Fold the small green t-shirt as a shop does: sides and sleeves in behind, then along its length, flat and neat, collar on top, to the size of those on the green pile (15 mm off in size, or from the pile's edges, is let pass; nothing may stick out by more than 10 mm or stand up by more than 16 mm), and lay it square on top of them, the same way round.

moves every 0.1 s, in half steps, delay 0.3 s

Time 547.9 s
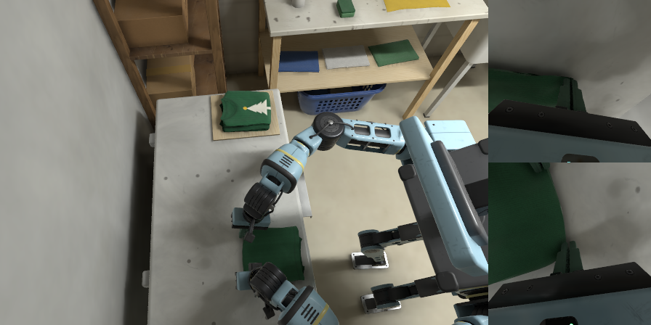C561 R491764329474594479404472497003e557716399 L495766296474595518404476488002e571718241

hold
R500500500
hold
hold
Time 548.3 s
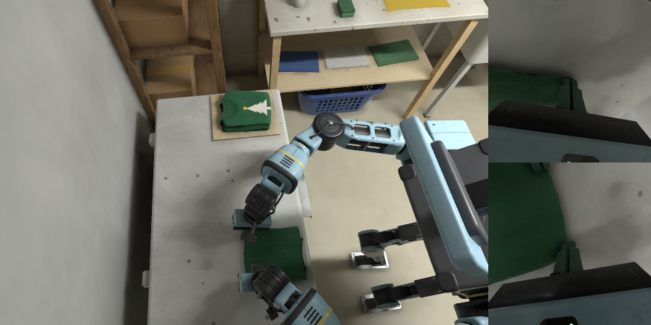C561 R492764329474594478404472495003e557716399 L496766295474595518404476486002e572718239

B499500500
B498500500
B496500500
B494500500
B493500500
R500500500 B492500500
B492500500
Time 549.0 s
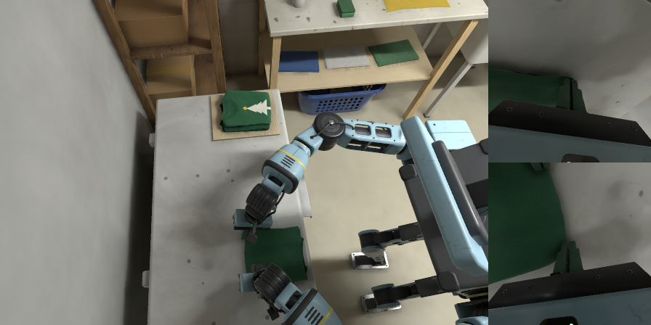C561 R493764329474594478404472495003e558716400 L497766295474595518404476486002e573718239

B491500500
B490500500
B490500500
B490500500
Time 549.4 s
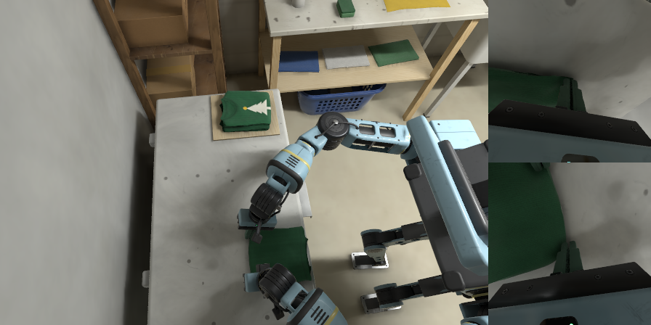C561 R496764329474594478404472495003e561716400 L501766296474595518404476486002e576718239

B491500499
B491500499
B492500500
B493500500
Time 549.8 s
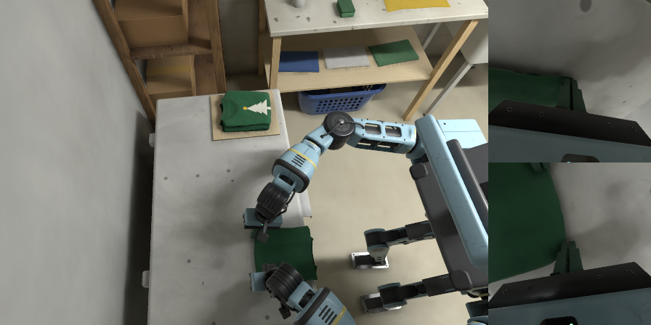C561 R501764329474594478404472495003e565716400 L505766296474595518404476486002e581718240

B495500500
B496500500
hold
hold
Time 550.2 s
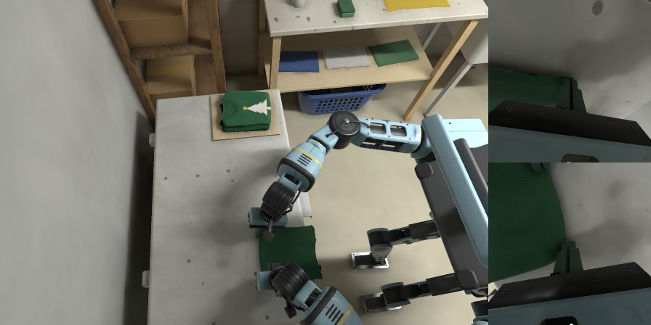C561 R504764330474594478404472495003e569716401 L509766297474595518404476486002e584718240

hold
R498496500 L498496500
R500488500 L500488500
R502478500 L502478500
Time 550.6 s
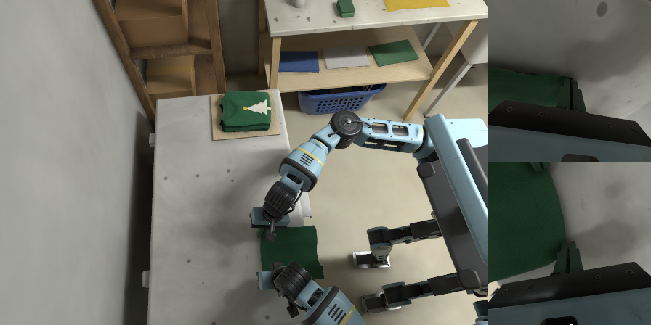C561 R505764330474594478404472495003e570716401 L510766297474595518404476486002e585718240

R506472503500500500505 L506472499500500502505
R514476505500502504500 L514476497501500506500
R522484506501504510506 L520482496501500508504
R525490506503506510500 L524486498501502510500
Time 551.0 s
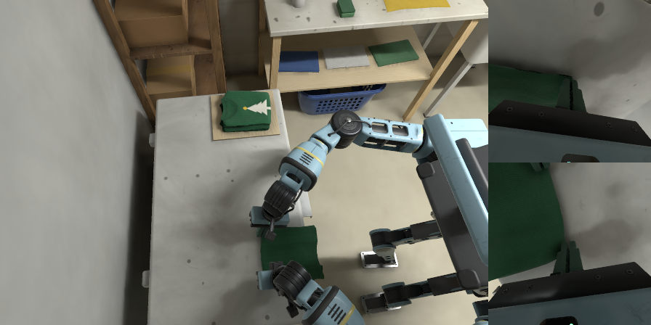C561 R505762330474594478404472495003e570715401 L510763297474595518404477486003e585716241

R527490507501506510508 L524488498501502512503
R527490507501506512500 L526488497501500512500
R527490507501508512503 L526488499501500512503
R529490507501508510500 L528488499501502512500e519488466
